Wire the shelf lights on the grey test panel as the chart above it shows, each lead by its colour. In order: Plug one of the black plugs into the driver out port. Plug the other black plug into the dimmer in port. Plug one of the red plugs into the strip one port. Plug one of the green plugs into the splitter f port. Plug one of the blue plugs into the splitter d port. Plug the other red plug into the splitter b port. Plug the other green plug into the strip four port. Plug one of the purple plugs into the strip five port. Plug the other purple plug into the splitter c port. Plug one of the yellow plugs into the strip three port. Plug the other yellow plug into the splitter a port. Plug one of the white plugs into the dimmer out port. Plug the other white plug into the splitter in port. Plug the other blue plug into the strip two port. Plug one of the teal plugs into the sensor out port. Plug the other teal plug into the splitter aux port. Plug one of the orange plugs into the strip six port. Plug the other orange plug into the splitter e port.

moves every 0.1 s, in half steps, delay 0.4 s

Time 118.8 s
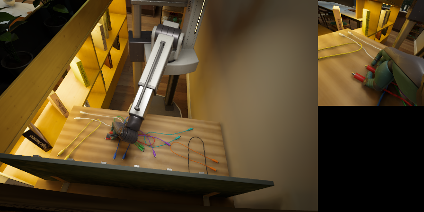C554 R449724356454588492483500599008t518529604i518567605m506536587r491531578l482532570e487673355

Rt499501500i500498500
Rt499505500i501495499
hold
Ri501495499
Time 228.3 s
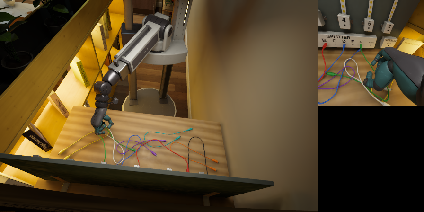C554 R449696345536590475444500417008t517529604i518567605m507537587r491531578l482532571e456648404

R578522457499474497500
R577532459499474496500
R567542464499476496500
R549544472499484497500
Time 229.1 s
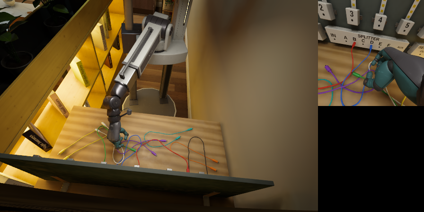C554 R474706332545588486470500404008t517529604i518567605m507537587r491531578l482532571e466656390

hold
hold
hold
R509516499501504503500
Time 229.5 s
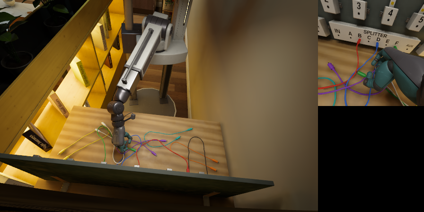C554 R479711331545589487472500404008t517529604i518567605m507537587r491531578l482532571e469662387

R520532498502510507500
R524540498502510507500
R525542496501506504500
R519536494501502503500
R512530496
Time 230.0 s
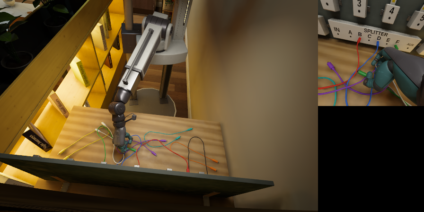C554 R480714331543589487470500405008t517529604i518567605m507537587r491531578l482532571e470663387

R505524497
R503516499
R501508498
R501506498
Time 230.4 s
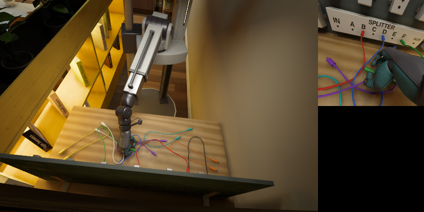C554 R484722330540591486466500406008t517529604i518567605m507537587r491531578l482532571e477669387

Rt500500501
hold
Rt500501501i500499500
Rt500505500i500495499
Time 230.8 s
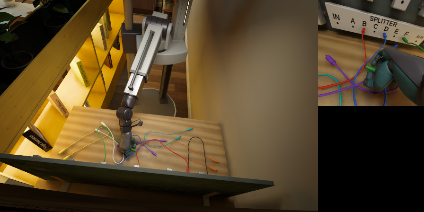C554 R485724330540591486466500406008t517529603i518567605m507537587r491531578l482532571e477672387

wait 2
Ri501496500
Rt500498500i501496500
Ri501496499
Ri500495499
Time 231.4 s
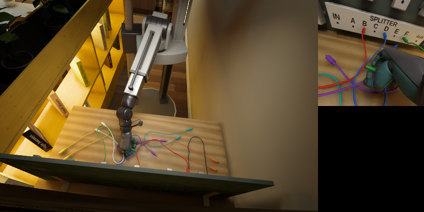C554 R485725330540591486466500406004t518530604i518563604m507537587r491531578l482532571e477672387

Ri500495499
hold
Rt500503499i501497498l501500500
Rt500511496i502491493m500498497r500499496l501500497
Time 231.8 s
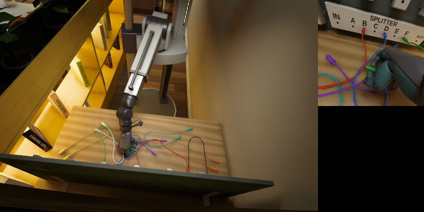C554 R485725330540591486466500406002t518530603i519559604m507537587r491531578l482532571e477672386

Rt501519492i503485488m500498496l502499496
Rt501520490i503483487m500498496r500499496
Rt501520489i503483487m500498496r500499496l502499496
R494502500t501520487m500498496r500499496l502499496
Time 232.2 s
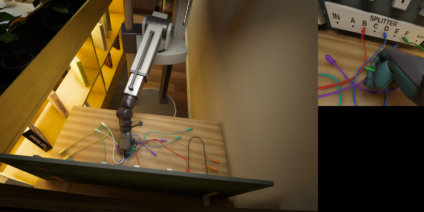C554 R485725330540591486466500406001t518530603i519555603m507537587r491531578l482532571e477672386

R484496503i504482486m500499496r500499496
R472482507t501520486m500499496r500499496l501499496
R468464513t501520485m500499496r500499496
R477442518500496500500m500499496r500499496l500500497
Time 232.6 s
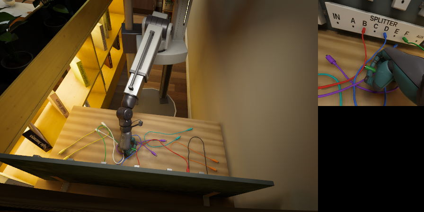C554 R485724330540591486466500406000t519534605i520554602m507534582r492530575l483531566e477672387

R491432527499492497500t502520484m500499496r500499496
R521454545498482493500m500499496r500499496l500501498
R545480562499474491500
R542476558498476493500m500500497r500500497l500501499
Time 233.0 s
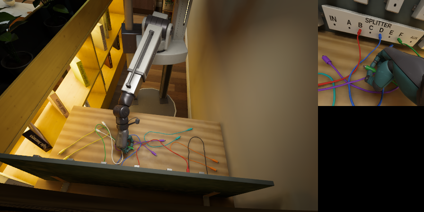C554 R480720332540591486466500406000t518535606i519555603m507533577r492529570l484530561e473668389

R524456546499484496500
R504432525501496496500
R490418505501508498500m500501498r500501497l501500500
R479418489502520501500
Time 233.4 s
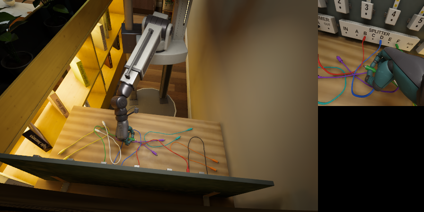C554 R483710342545589490478500402000t518535606i519555603m507532573r492528567l483530558e472660397

R472426476502532501500
R468438468502538501500
R468450468501542503500
R467466474501544503500
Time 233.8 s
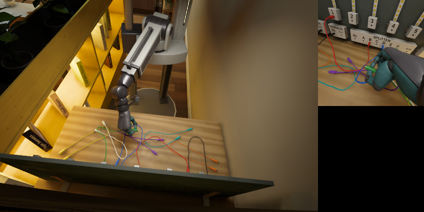C554 R485696348547588491482500402000t518535606i519555603m507532571r492528565l483531557e473649403

R467478474499544502500
R466478457498536499500
R467474440497528497500
R475482437501528496500
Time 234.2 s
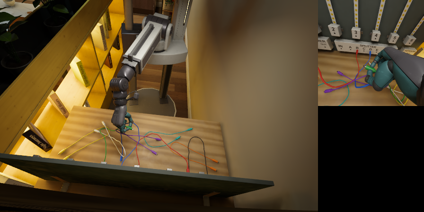C554 R478682342542589480456501410000t518535606i519555603m507533570r492529564l483531557e475637402

R486496442506532496500
R494508456509538492500
R499514470511542491500
R504518476512546489500
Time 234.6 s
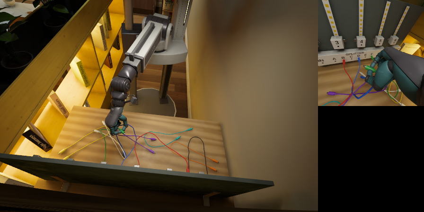C554 R471676333536588469433501426000t518535606i519555603m507533570r492529564l483531557e477633395

R505518474511546487500
R503518473509548486500
R503520473509548486500
R503520472507546485500
